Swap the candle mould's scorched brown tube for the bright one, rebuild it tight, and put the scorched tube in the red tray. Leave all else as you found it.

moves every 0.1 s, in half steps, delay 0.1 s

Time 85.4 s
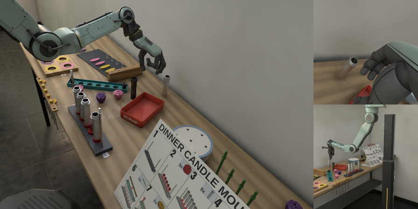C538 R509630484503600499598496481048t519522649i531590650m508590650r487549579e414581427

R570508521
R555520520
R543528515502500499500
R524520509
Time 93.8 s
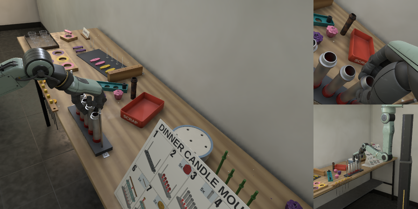C538 R451636408505600501582495557018t520537648i531574649m509574650r487552567e350599350

R500510500t500505499i499497499m500497499
Rt500501500i500499500m500499500
Rt500499500i500501500m500501500
Rm500501500
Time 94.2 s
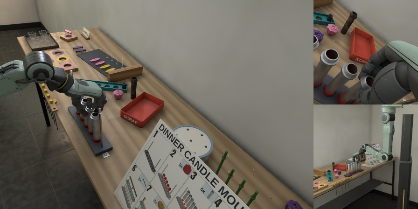C538 R451638408505600501582495557019t519536648i531575650m509575650r487552567e349599350

Rt500499500i500501500m500501500
Ri500501500m500501500
Rt500495500i500505500m500506500r500500501
Rt500491500i500509500m500510500r500498505
Rt500490500i500511500m500511500r500499506
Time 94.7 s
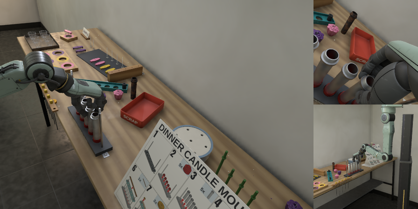C538 R451638408505600501582495557025t519534649i531577650m509578650r487552568e349599350

Rr500499506
Rr500499506
Rr500498505
Rr500498504
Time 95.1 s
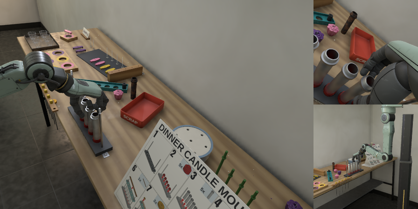C538 R451638408505600501582495557045t519524649i531588650m509589650r487550576e349599350

Rr500499502
hold
hold
R500480500
R500458500
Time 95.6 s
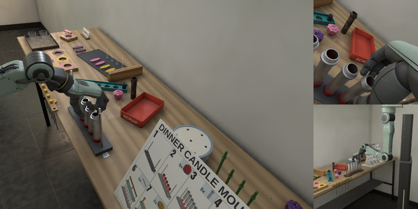C538 R451638408505600501582495557046t519524649i531588650m509589650r487548579e349599350

R500446500
R499444504t500498500i500502500m500502500
R496452527500492500500t500495500i500506500m500505500
R494464551500484500500t500491500i500509500m500508500
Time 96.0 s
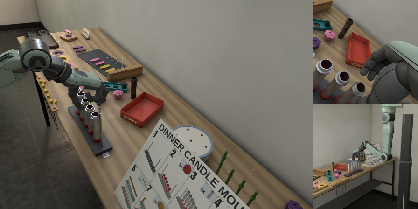C538 R451628409506600502582495557047t519523649i531589650m509589650r487548579e352599351

R489480575499478503500t500491500i500509500m500509500
R487492595501472502500
R485500600501470502500
R487504599501470502500
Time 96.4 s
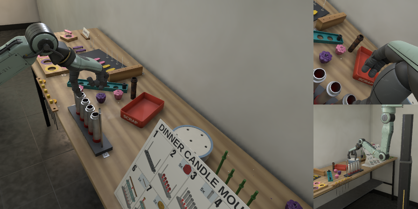C538 R448622425505600502572495570066t519514649i531599650m509599650r487548579e360598356

R487508599501470502500
R486514597501472502500
R486522597503472501500
R488528597503472501500
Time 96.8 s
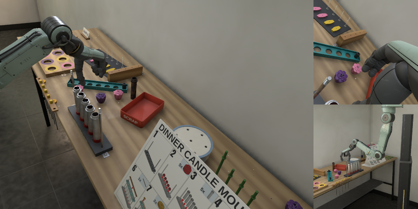C538 R445624447503600502554497584068t519513649i531600650m509600650r487548579e368596366

R489534594500474500500
R488540590500476500500
R485546587501476502500
R481552582501476502500
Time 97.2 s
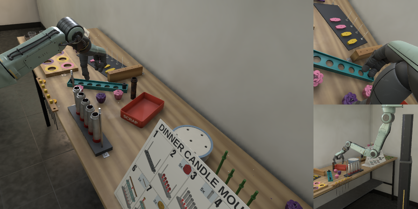C538 R442632468502600501536498593068t519513649i531600650m509600650r487548579e376592377

R475560578500476500500
R469564571500478500500
R464568564500480500500
R463568559502480499500
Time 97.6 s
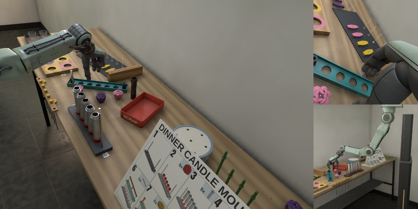C538 R436644485500600500518500598068t519513649i531600650m509600650r487548579e381587388

R468556544503484501500
R478540530503490501500
R490520514502494499500
hold
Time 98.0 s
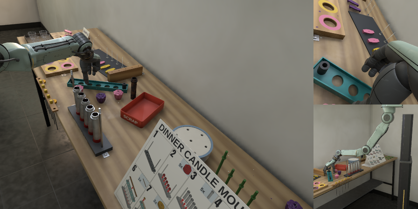C538 R429656496499600500506500600068t519513649i531600650m509600650r487548579e383582397

hold
R501502497
hold
R502502499
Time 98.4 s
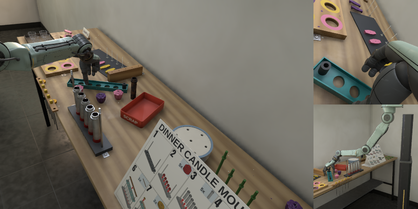C538 R429657496500600500505500600068t519513649i531600650m509600650r487548579e383581397

R513504500
R525508498
R537512496
R545516496
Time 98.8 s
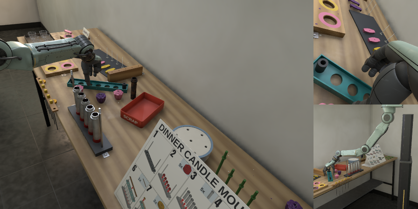C538 R431658496500600500505500600068t519513649i531600650m509600650r487548579e385580398

R539522496
R527524498t500504500i500498500m499498500
R513524500t500507500i500495500m499495500
R503522501i500495500m500495500
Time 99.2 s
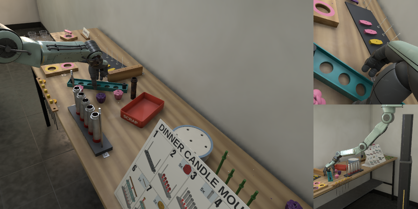C538 R439663495500600500505500600067t519514649i531599650m508600650r487548579e393574403

R499516498t500504500i500495500m500495500
R500504500t500503500i500495500m500495500
Rt500503500i500495500m500495500
Rt500503500i500495500m500495500
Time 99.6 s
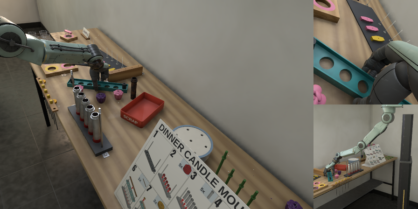C538 R440666495500600500505500600054t519520649i531593650m508593650r487548579e395571405

Ri500499500m500498499
Rt501511499i499497500m500496499r500500497
Rt502518497i499493499m500493498r500500496
Rt502519497i499492499m500492498
Rt501520496i499489498m500489497r500500497
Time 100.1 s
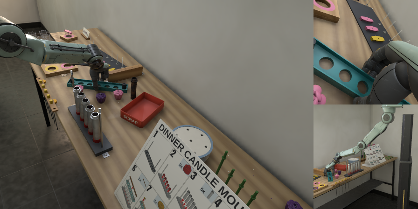C538 R440666495500600500505500600050t519522649i531591650m508591650r487548577e395571405

Rr500500497
R500498500r500500497
R500490500r500501497
R500480500r500501497
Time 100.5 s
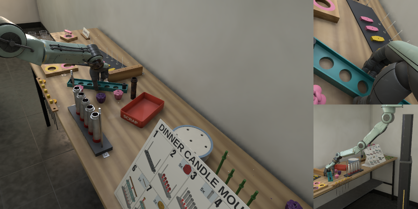C538 R440666495500600500505500600049t519523649i531590650m508590650r487548573e394571405

R500464500
R499448498r500501497
R498446488500504500500
R498450475498508501500
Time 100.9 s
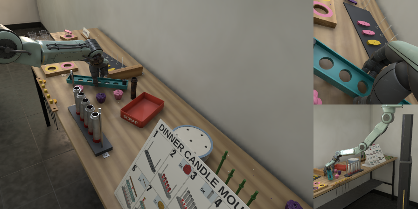C538 R440659495500600500505500600049t519523649i531590650m508590650r487550569e391576401

R498456461498512501500r500502499
R498460450500516500500
R499462439500520500500
R498460431500524500500
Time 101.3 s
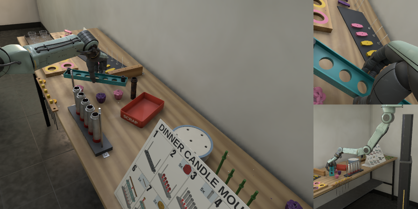C538 R439649487500600500514500599049t519523649i531590650m508590650r487552567e384584391

R499458427498526501500
R501454426499526503500
R505452427498526501500
R508454428498526501500
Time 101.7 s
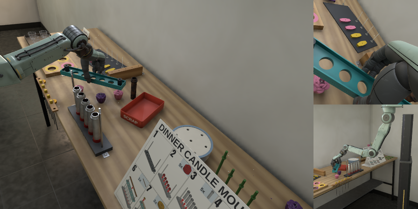C538 R439639471500600501533499594049t519523649i531590650m508590650r487552567e376592378

R510452429498526501500
R513448432498526501500
R519444437498526501500
R522442440498526501500
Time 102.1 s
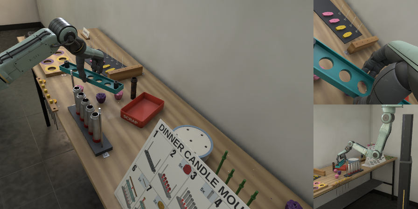C538 R441628455500600500551500586049t519523649i531590650m508590650r487552567e370595370

R525440441498528501500
R525440437498528501500
R517446431498526501500
R505454425498524501500
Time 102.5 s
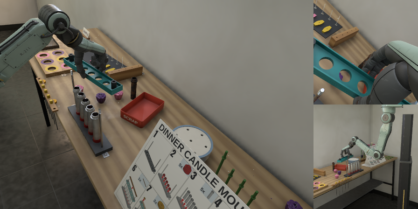C538 R446615442500600500568500573049t519523649i531590650m508590650r487552567e370596367

R496464423498520501500
R489474430498516501500
R490486444498512501500
R492494458498510501500
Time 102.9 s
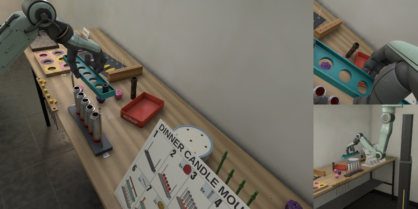C538 R446607425500600501579500561049t519523649i531590650m508590650r487552567e366597362

R495508472498506501500
R497522484498504501500
R500526494
R499520498
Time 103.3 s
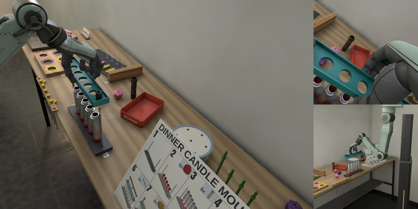C538 R444608418499600500582500557049t519523649i531590650m508590650r487552567e362598358

R500512500
hold
R500500500
hold
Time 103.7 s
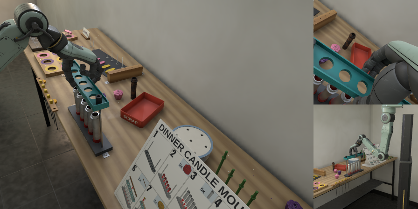C538 R444612418499600500582501557049t519523649i531590650m508590650r487552567e361598357

hold
R500502500
R500508500501500497500
R500512500
R500512500
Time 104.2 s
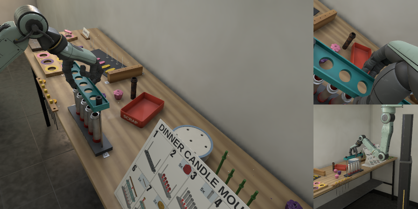C538 R444613418500600500582500557049t519523649i531590650m508590650r487552567e360598357

R500512500
R500514500
R500518500
R500524500
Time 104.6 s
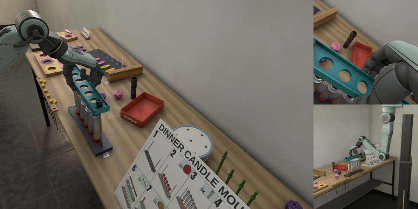C538 R445616418500600500582500557049t519523649i531590650m508590650r487552567e358599356

R500534500
R500542500
R500538500
R497530499
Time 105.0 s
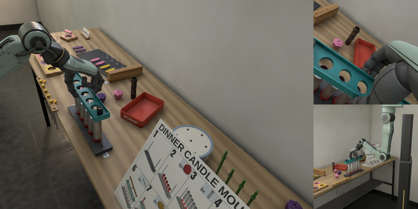C538 R445625418500600500582500557049t519523649i531590650m508590650r487552567e355599354

R497522499
R500516500
R500514500
R500514500t502518497i500491499m499491498
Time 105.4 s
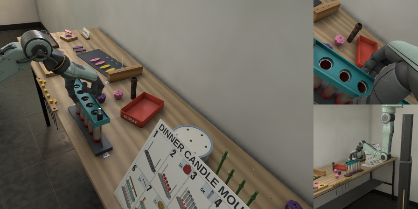C538 R445629418500600500582500557049t519523649i531590650m508590650r487552567e353599353

R500510500t501508499i500496499m499496499
Rt500499500i499500500m501500500
Ri500501500m501501500
Ri500501500m500501500
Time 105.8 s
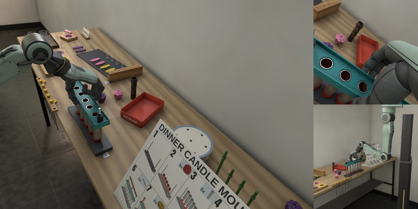C538 R445631418501600500582499557051t519521649i530591650m509591650r487552567e353599352

Rt500500499i500501500m500501500
Rt500499500i500502500m500502500
Rt500494500i500505500m500505500r500499502
Rt500491500i500507500m500507500r500498506
Rt500494500r500499506
Rr500499507
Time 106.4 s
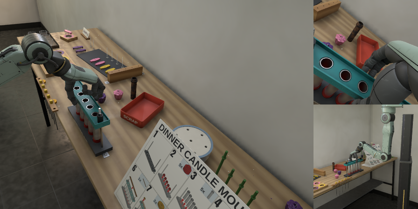C538 R445631418501600500582499557063t519515648i531597650m509597650r487551570e353599352

Rr500499506
Rr500498505
hold
hold
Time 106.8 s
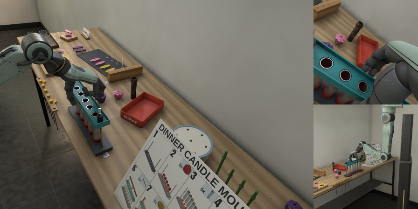C538 R445631418501600500582499557068t519512648i531599650m509600650r487549578e353599352

R500478500
R498456501t500502500i500498500m499498500
R489448504t500506500i500495500m499495500
R473452509t500509500i500491500m500491500
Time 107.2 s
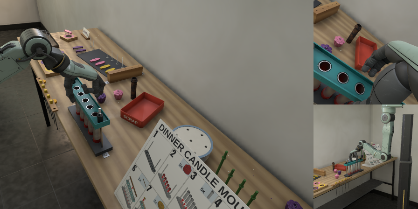C538 R444626418501600500583499557067t519513648i531599650m508599650r487548579e354599353

R442470517502502499500t500511500i500490500m500490500
R411492525t500501500i500498500m500498500
R398504530501500497500t501504500i500498500m500498500r500500499
R399506533501500497500t500499500i500499500m500498500r500500501
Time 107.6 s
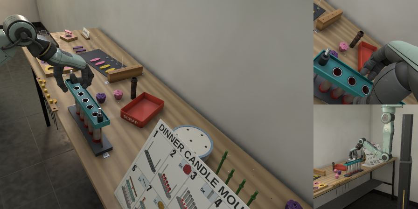C538 R432620422501600501583498556048t519523649i531589650m508590650r487548579e349599350

R407510537502500499500t500503500i500495500m500495500r500500501
R416516538502500499500t500504500m500496500
R420526545502500499500i500497500
R423534553502500499500t500505499i500498499m500497499r500500499
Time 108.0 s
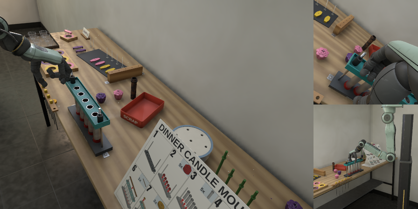C538 R411622430504600502583495555043t519524649i531586650m508586650r487548580e344598340

R432544561502498499500t500500501i500499500m500499500r500500499
R444556567502498499500t500501500m500499500
R454566572502498499500t501508499i500496500m500496499r500500498
R461570574504498499500t500501500i500501500m500501500r500500501
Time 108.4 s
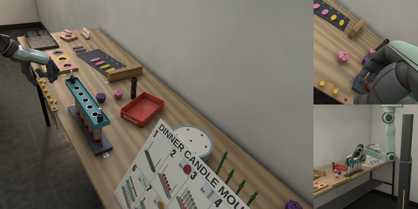C538 R396632443506600503583493555038t519527649i531584650m508584650r487548579e347598341

R463572573i500501500r500500501
R463572573
R468564568
R476552554502500499500t500499500
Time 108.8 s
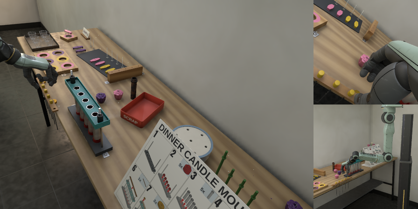C538 R387648459507600504582492556037t520529649i531584650m508585650r487548580e350599351

R484534535
R494514515
R501502502503498501500
hold
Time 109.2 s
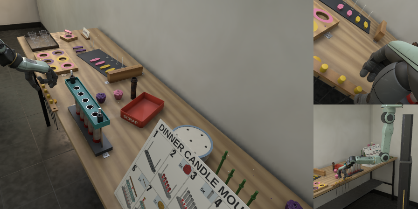C538 R383656467508600504582491556038t519528649i531584650m508585650r487548580e351599358

hold
R500512500
R503524501
R503530501
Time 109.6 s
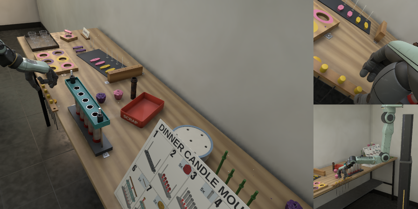C538 R383657467507600505582491556038t519528649i531584650m508585650r487548580e351599358

R503532501t500502500i500499500m500499500
R503528501t500506500i500496500m500495500
R503522501i500496500
Rt500505500i500496500m500495500
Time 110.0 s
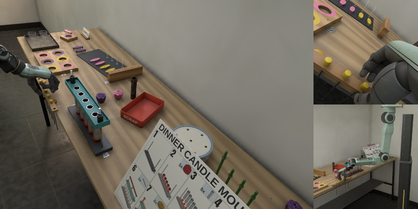C538 R384663468507600505582491556034t520530649i531583650m508583650r487548580e351599359

R500502500t500505500i500496500m500495500
Rt500499500i500496500m500495500
Ri500496500m500495500
Rt500498500i500496500m500498500
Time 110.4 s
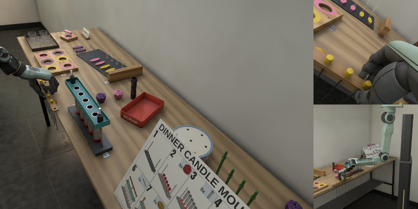C538 R384665468507600505582491556023t520535649i531577650m508577650r487548580e351599359

Ri500496500m500501500
R500498500i500495500
R497488499t500503500i499500500m500499500
R494474496t501512497i499497498m500494498r500500499
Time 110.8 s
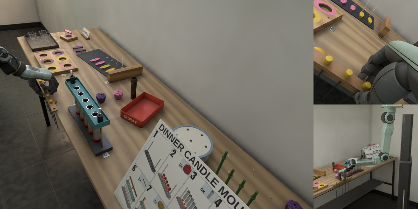C538 R384665468507600505582491556024t519532649i531573650m508576650r487548580e351599359

R489452491t502522494i499492497m500490496r500500496
R486432484t502525491i499488496m499488495
R497418472498500501500t501517494r500500496
R512410460497502503500t498486505i501506503m500506504r500500504
